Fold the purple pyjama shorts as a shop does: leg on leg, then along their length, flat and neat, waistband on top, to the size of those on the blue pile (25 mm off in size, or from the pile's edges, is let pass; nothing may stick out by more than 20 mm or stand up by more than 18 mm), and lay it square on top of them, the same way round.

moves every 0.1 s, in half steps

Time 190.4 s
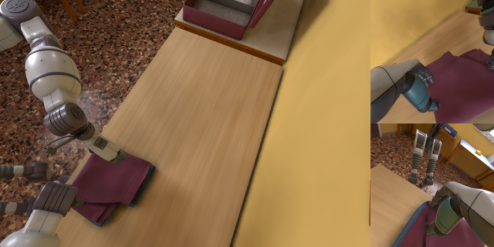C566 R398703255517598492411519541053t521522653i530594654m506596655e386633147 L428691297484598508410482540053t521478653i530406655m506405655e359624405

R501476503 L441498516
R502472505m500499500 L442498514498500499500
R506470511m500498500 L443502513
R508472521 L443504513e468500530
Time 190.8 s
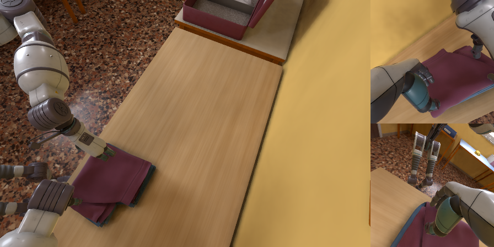C566 R399698256518598492411519541053t521522653i530594655m506596655e387631148 L416691300485599507410484540053t521478653i530406655m506405655e352624412

R511478526 L443504511500502500500e473494523
R512490527 L447506512
R511498524 L452508510
R510498522e514496523 L461504510500500500500
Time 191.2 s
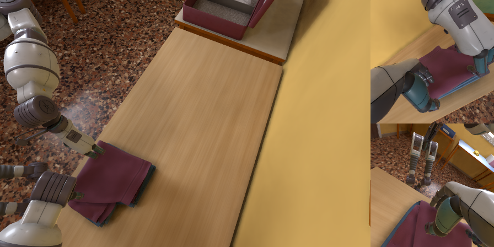C566 R401695262517598492411519541052t521522653i530594655m506595655e390631153 L405692302486599507410484541053t521478653i530406655m506405655e347624417

R507500518e511492515 L469504506
R505500513 L477504503
R503502508 L486504503
hold
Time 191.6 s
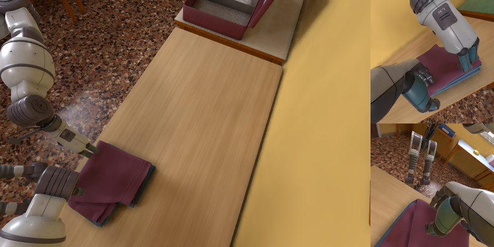C566 R402695265518598492411519541052t521522653i530594655m506595655e392630156 L400693303486599507410484541053t521478653i530406655m506405655e344625419

hold
R500500500
hold
L498502499
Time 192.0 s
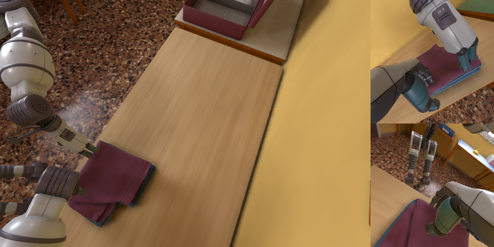C566 R402695265518598492411519541052t521522653i530594655m506595655e392630156 L400693303486599507410484541053t521478653i530406655m506405655e344625419

R499506502 L496508500
R498510504 L493516501
R497516503 L495526502
R497520501 L497534501
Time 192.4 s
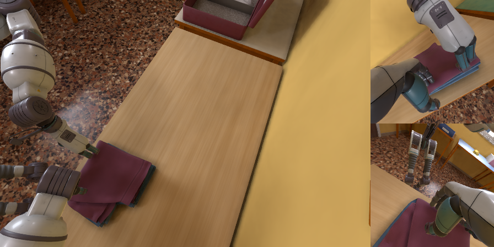C566 R402697265518598492411519541052t521522653i530594655m506595655e392631156 L399696303486599507410484541053t521478653i530406655m506405655e343627419

R500526500 L500536500
R500528500 L500532500
R500526500 L500526500e501508498
R500524500 L500522500
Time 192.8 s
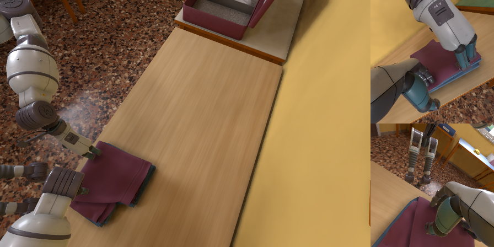C566 R402702265517598492411519541052t521522653i530594655m506595655e392633157 L399702303485599507410484541052t521478653i530406655m506406654e344630419

R500518500 L500518500
R500516500 L500516500
hold
R503504499 L500502500
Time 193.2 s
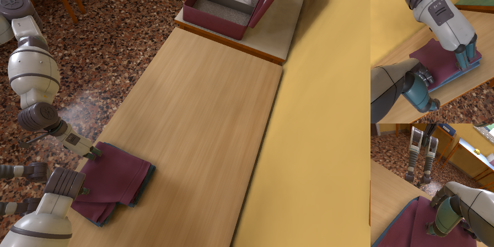C566 R401704265517598492411519541052t521522653i530594655m506594654e392635157 L399704303486599507410484541052t521478653i530406655m506406654e344631419

R503494499m500500501 L500492500
R503482499i499500500 L502480501500500500500
R505468504i499500499e505480504 L504466506
R506460511e509476510 L506460511
